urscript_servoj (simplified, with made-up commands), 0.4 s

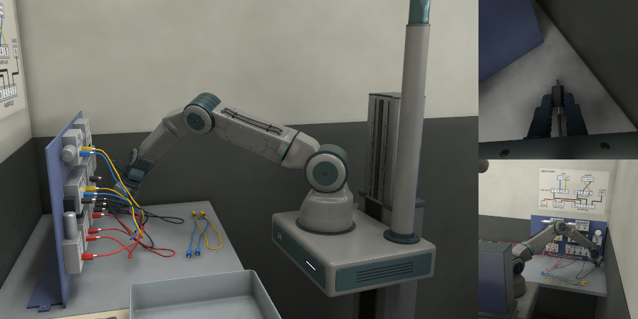R joints 34 64 -23 68 56 28 -49, 602 -537 18, 43 -30 -85, -58 -81 0, 14. Torso joints 520. Base. Camera 648 1034 555, -30 -92 -23, -95 31 -1
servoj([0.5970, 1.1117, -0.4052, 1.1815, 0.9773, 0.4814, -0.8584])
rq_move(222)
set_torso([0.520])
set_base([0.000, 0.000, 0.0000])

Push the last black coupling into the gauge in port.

servoj([0.5950, 1.0596, -0.3994, 1.2407, 0.9736, 0.4762, -0.8765])
rq_move(255)
